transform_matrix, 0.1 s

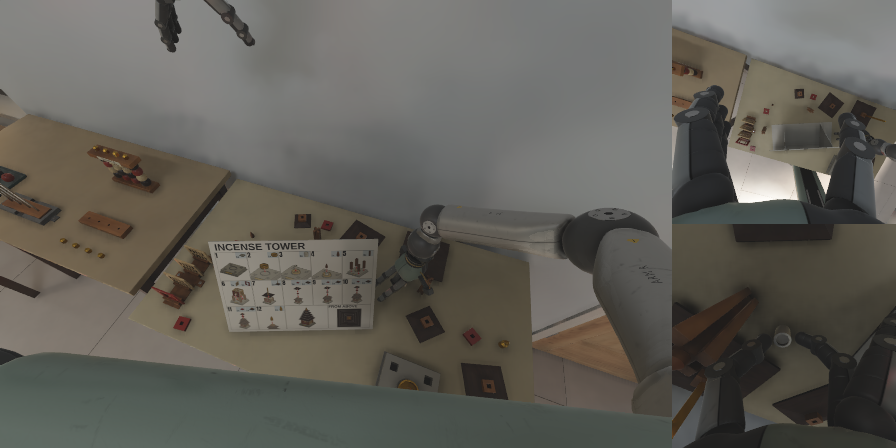R 498 -177 28, 0 -1 -100, -50 87 -1, 27, tips 0 -24 145, 23 103 129, 0 21 147, -23 102 129. L 701 305 619, 34 0 -94, 0 -100 0, 126, tips 0 76 145, 23 -74 147, 0 -74 147, -23 -74 147. Base. Camera 128 7 848, 57 5 -82, 9 -100 0
right matrix: -0.868 -0.497 0.003 0.498 -0.497 0.868 -0.005 -0.177 0.000 -0.006 -1.000 0.028; gripper: 0.027; thumb: 0.000 -0.024 0.145; index: 0.023 0.103 0.129; middle: 0.000 0.021 0.147; ring: -0.023 0.102 0.129
left matrix: 0.939 -0.003 0.345 0.701 -0.002 -1.000 -0.004 0.305 0.345 0.003 -0.939 0.619; gripper: 0.126; thumb: 0.000 0.076 0.145; index: 0.023 -0.074 0.147; middle: 0.000 -0.074 0.147; ring: -0.023 -0.074 0.147
base: 0.000 0.000 0.000

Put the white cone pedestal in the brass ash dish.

right matrix: -0.868 -0.497 0.003 0.498 -0.497 0.868 -0.005 -0.177 -0.001 -0.006 -1.000 0.029; gripper: 0.015; thumb: 0.000 -0.021 0.144; index: 0.023 0.102 0.130; middle: 0.000 0.018 0.146; ring: -0.023 0.102 0.130
left matrix: 0.939 -0.003 0.344 0.701 -0.002 -1.000 -0.004 0.305 0.344 0.003 -0.939 0.619
